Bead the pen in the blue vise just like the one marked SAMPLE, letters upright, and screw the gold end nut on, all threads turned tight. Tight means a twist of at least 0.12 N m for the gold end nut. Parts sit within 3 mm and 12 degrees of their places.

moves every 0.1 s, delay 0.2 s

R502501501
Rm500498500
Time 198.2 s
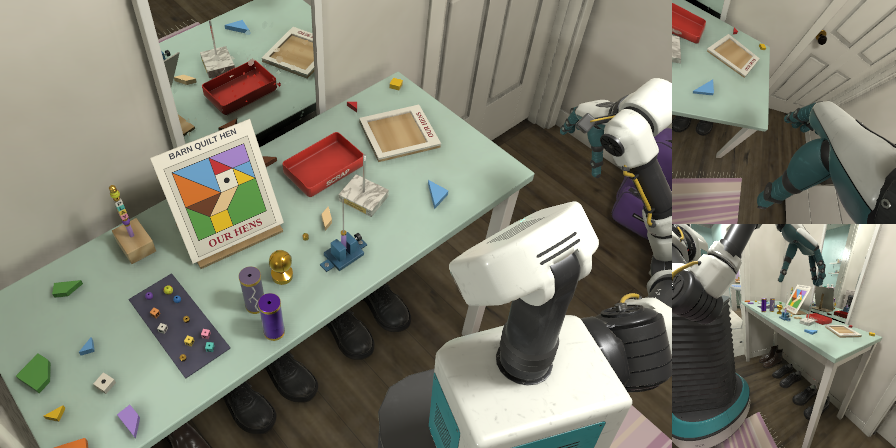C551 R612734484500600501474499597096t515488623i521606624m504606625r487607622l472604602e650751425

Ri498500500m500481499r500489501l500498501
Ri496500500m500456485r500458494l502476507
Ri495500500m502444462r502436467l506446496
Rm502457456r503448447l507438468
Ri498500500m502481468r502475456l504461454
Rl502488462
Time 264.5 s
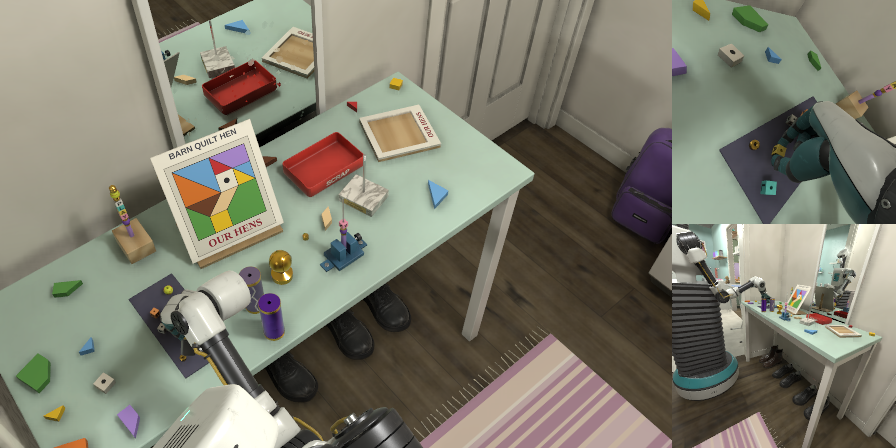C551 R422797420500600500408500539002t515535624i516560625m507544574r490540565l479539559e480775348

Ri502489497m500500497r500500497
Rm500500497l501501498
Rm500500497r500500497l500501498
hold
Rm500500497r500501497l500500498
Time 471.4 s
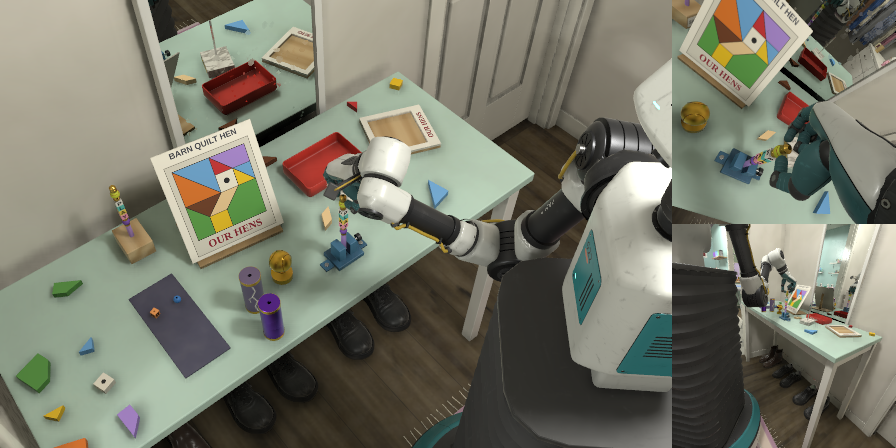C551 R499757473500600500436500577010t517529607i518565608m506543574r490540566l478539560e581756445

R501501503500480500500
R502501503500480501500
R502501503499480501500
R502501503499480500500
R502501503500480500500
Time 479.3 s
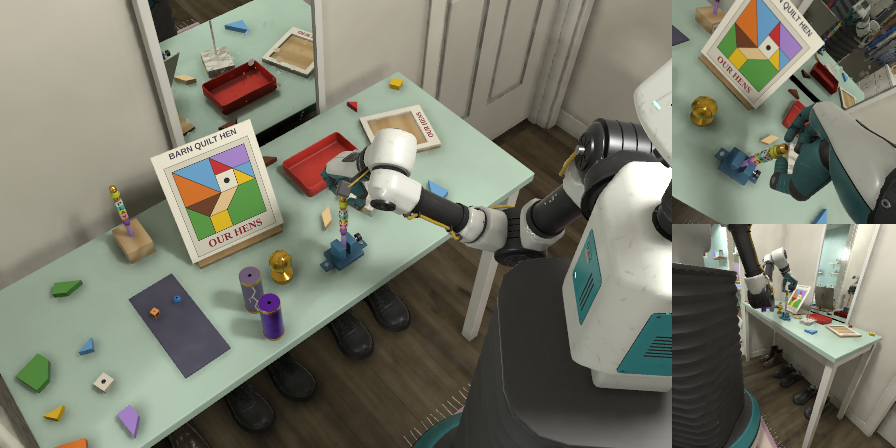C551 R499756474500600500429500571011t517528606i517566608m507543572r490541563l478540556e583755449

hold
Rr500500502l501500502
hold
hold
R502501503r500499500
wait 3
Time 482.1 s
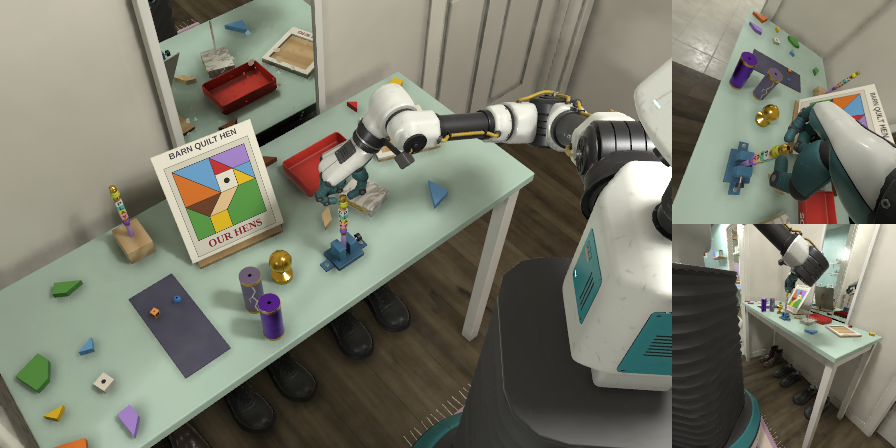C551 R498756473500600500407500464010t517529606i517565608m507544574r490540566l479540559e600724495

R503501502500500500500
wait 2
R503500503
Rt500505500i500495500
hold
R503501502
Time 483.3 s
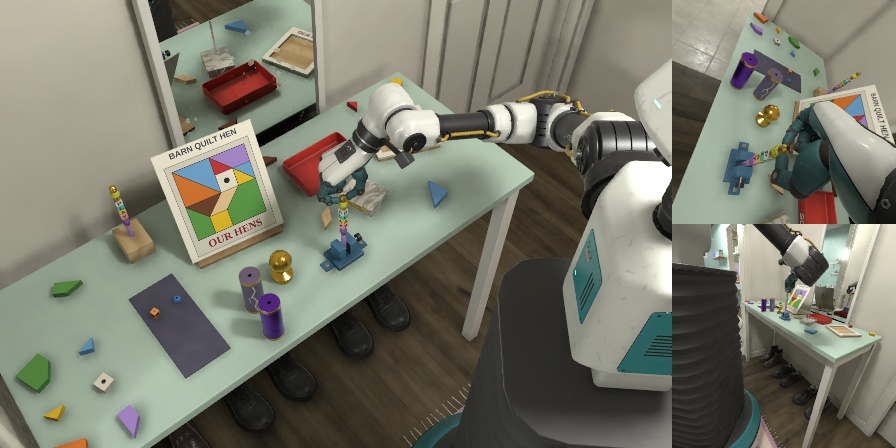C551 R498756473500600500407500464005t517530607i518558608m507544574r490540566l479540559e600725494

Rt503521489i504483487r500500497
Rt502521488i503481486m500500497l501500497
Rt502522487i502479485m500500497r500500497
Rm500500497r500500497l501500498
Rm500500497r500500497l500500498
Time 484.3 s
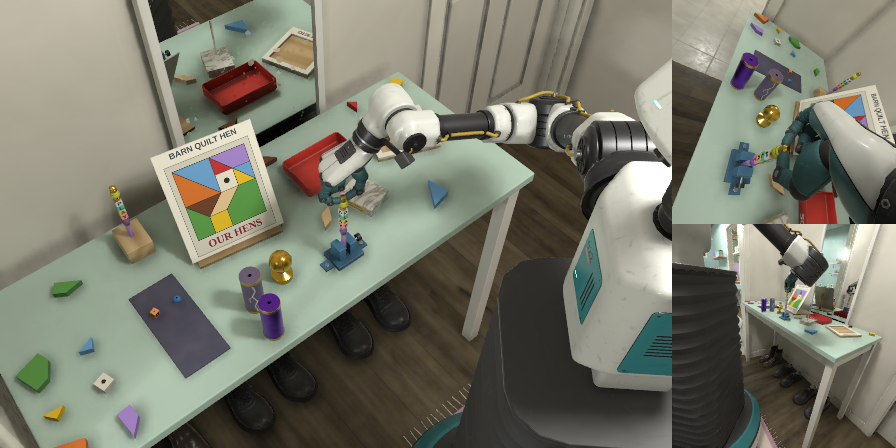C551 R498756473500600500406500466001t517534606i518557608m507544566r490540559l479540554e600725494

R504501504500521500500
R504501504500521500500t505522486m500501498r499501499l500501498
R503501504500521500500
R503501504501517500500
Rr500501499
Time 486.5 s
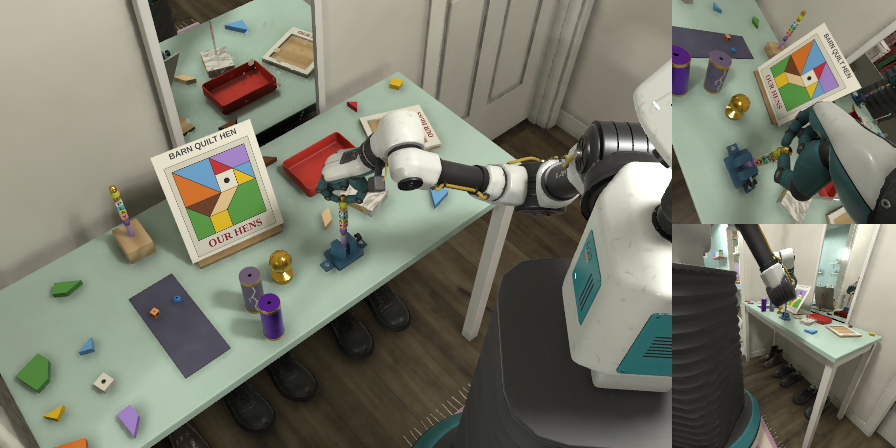C551 R498756473500600500404500527002t515534607i519558609m507545563r490543556l478542551e595746472

Rt500495501i500505500
Rt501493500i499508499m500499504r500499502l500499503
Rt502497499i499506499m500499506r500498506
Rt502500499i499503499r500499505l501498506
Rm500500506r500499503l500499503
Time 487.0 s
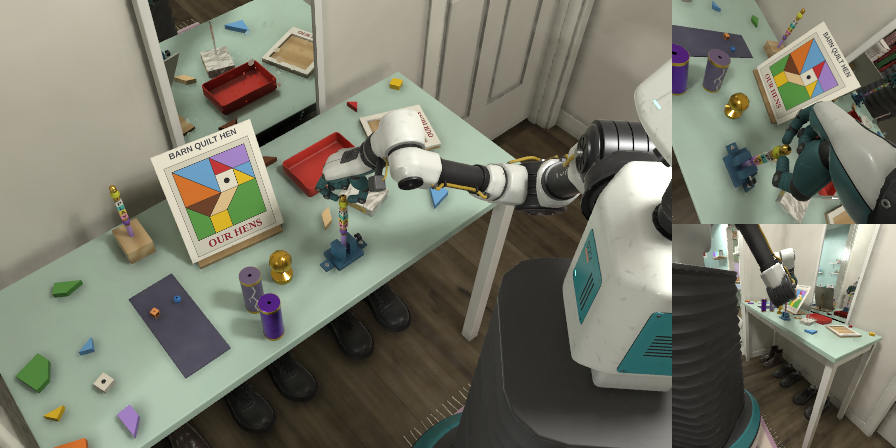C551 R499756473500600500404500528011t515528607i518564608m507544564r490542557l478541552e595746472

Rt501501500i500499500m499500506r500500502
Rr500500502l500500502
Rr500500502
Rm500500501r500500502
Rr500500502l500500502
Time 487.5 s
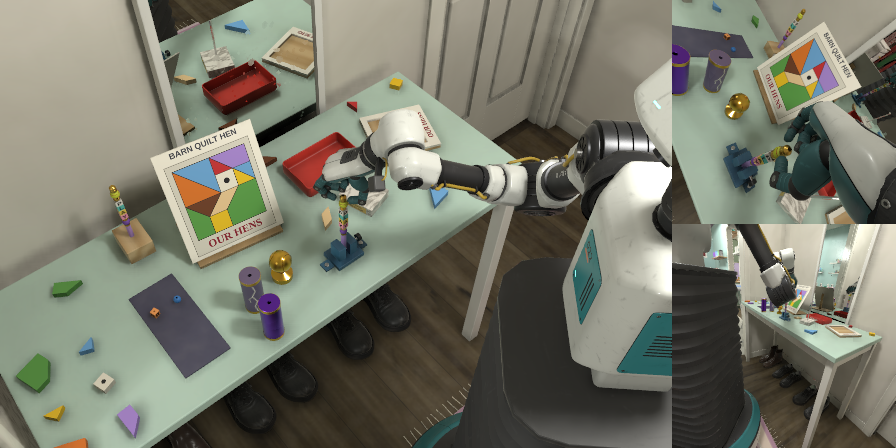C551 R499756473500600500404500528011t517529606i518565608m506544573r490541563l478540557e594747472

hold
Rr500499501
R502501502r500499501l501500501
hold
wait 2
R503484504t499491501i498509499
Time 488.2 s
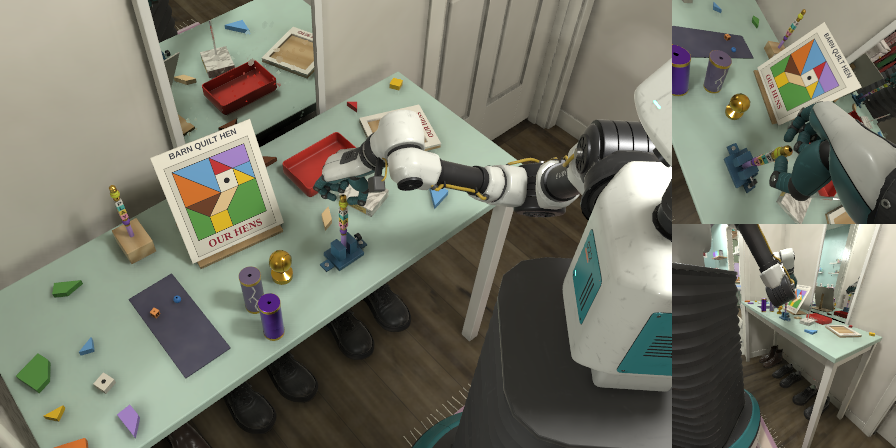C551 R498756472500600500404500527010t517529606i518565608m506544574r490540566l479539560e594747471

R502469504500498500500t499490502i499509500
R495466497500492500500
R488476488500485500500t500497499
R484484482500481500500
R483489481500480501500
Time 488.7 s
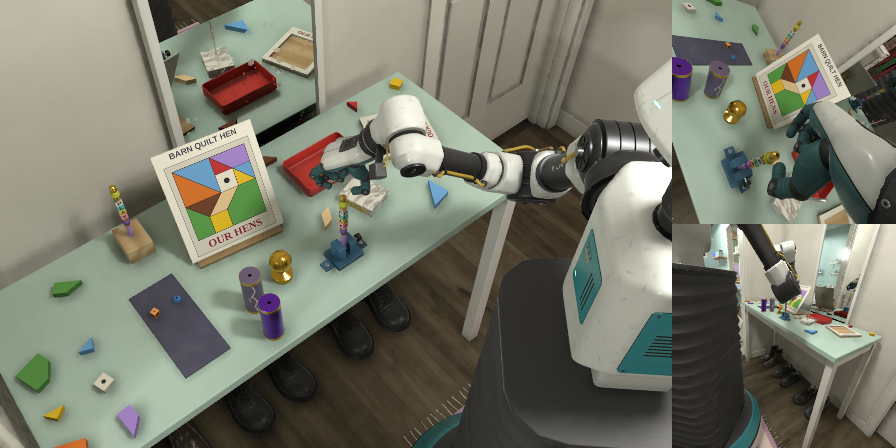C551 R497745471501600500402501520024t516519608i517574608m506544574r490540566l479539560e586744474

R484491482499480501500
R485493484499481500500
R488494488500484500500
R491496491500488501500
R497498496
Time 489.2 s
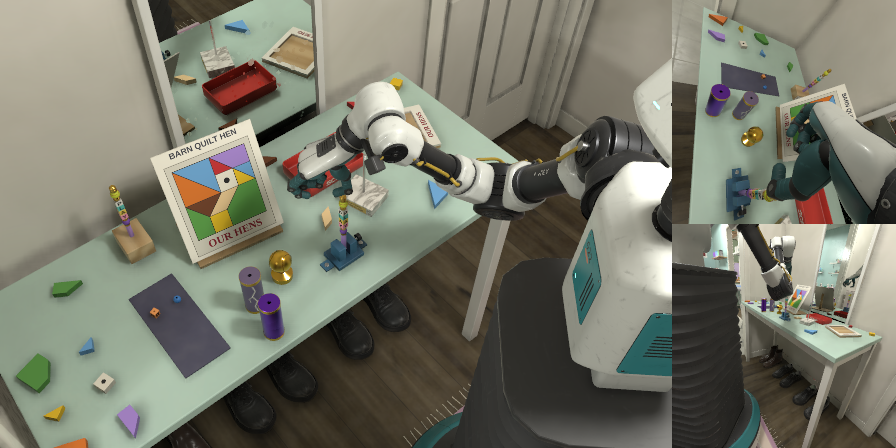C551 R487740460501600500401501486024t517519607i517574608m506544574r490540566l479539560e571744466

hold
R502501503
R502502503500500500500
R502501503
R502501503
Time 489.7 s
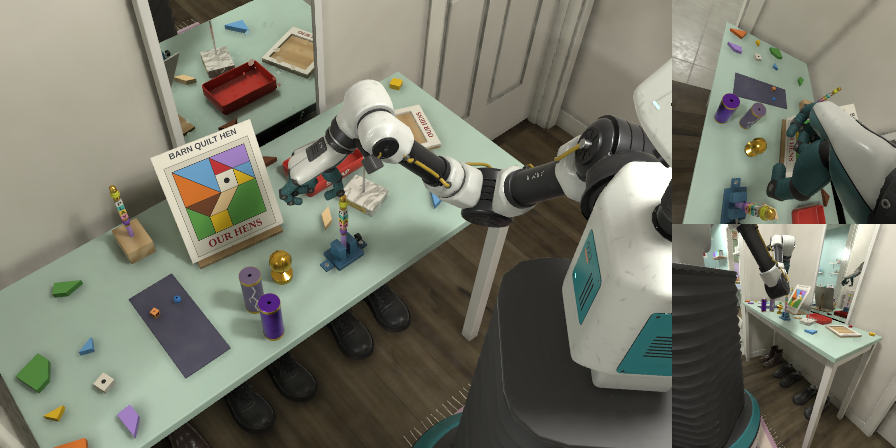C551 R485739458500600500402500478024t517519607i517574608m506544574r490540566l479539560e569744465

hold
hold
hold
hold
hold
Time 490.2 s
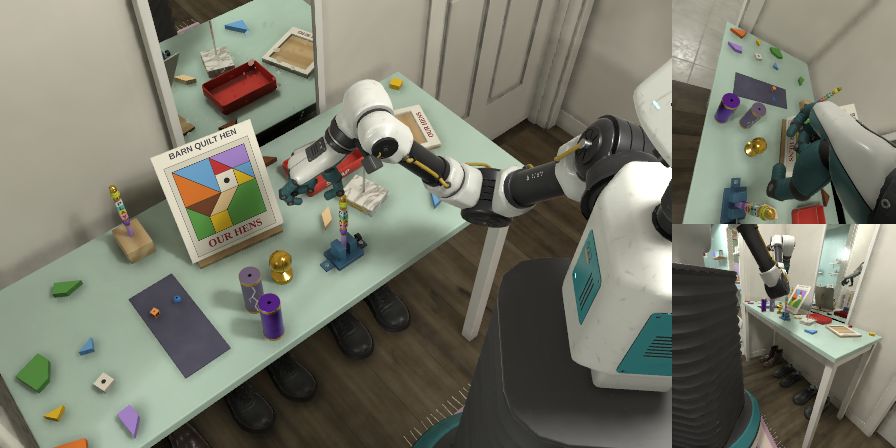C551 R485739458500600500402500478024t517519607i517574608m506544574r490540566l479539560e569744465

hold
hold
hold
hold
hold
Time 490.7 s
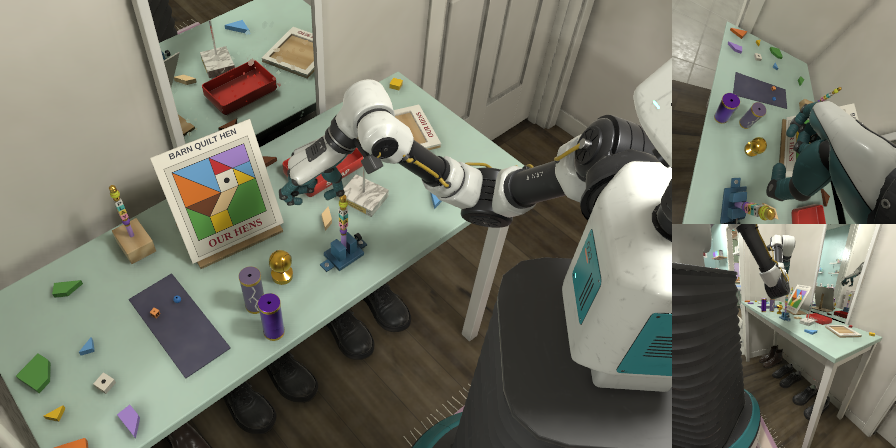C551 R485739458500600500402500478024t517519607i517574608m506544574r490540566l479539560e569744465

done
